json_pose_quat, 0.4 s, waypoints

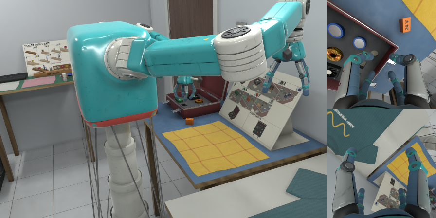R 438 -416 344, 0 0 -100, 0 100 0, 126, tips 0 -73 123, 72 0 123, 0 72 123, -72 0 123. L 399 255 104, -10 0 -99, -22 -97 2, 49, tips 0 32 124, 32 0 124, 0 -31 123, -32 0 123. Base. Camera -145 -1058 620, 29 88 -37, 94 -34 -7
{"right": {"position": [0.438, -0.416, 0.344], "rotation": [0.001, 0.000, -1.000, 0.002], "gripper": 0.126, "thumb": [0.000, -0.073, 0.123], "index": [0.072, 0.000, 0.123], "middle": [0.000, 0.072, 0.123], "ring": [-0.072, 0.000, 0.123]}, "left": {"position": [0.399, 0.255, 0.104], "rotation": [0.006, 0.992, -0.112, -0.050], "gripper": 0.049, "thumb": [0.000, 0.032, 0.124], "index": [0.032, 0.000, 0.124], "middle": [0.000, -0.031, 0.123], "ring": [-0.032, 0.000, 0.123]}, "base": [0.000, 0.000, 0.000]}

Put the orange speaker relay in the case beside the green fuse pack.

{"left": {"position": [0.385, 0.184, 0.101], "rotation": [0.025, 0.934, -0.350, -0.067], "gripper": 0.050, "index": [0.031, 0.000, 0.124], "ring": [-0.032, 0.000, 0.124]}, "base": [0.000, 0.000, 0.001]}
